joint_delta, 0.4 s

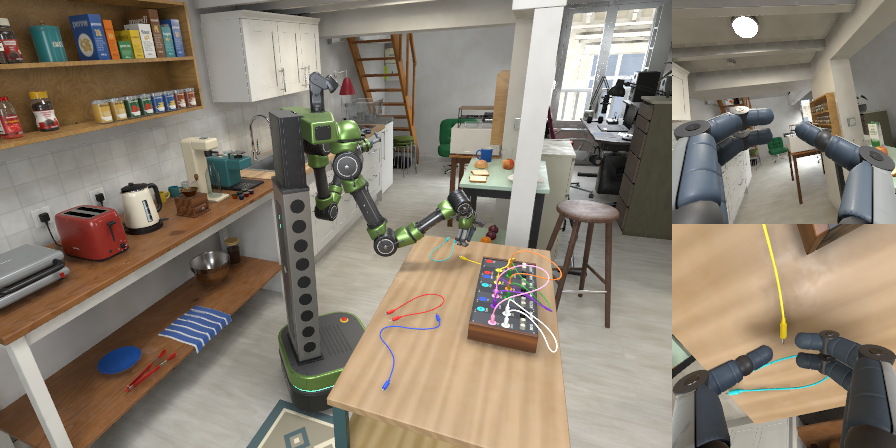R joints 25 17 111 33 -95 139, 565 -367 85, 7 0 -100, -88 -47 -6, 22, tips 0 -20 130, 12 19 130, -12 19 130. L joints 41 1 143 58 -53 29, 497 474 450, 69 52 51, 69 -69 -22, 21, tips 0 20 130, 12 -18 131, -12 -18 131. Torso joints 529. Base. Camera -446 -1693 877, 28 88 -39, 95 -32 -5

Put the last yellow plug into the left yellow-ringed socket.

R510499393535543517501t500500500i500501500m500500500 L501500500501500499499t500500500i500500500m500499500 B500500500
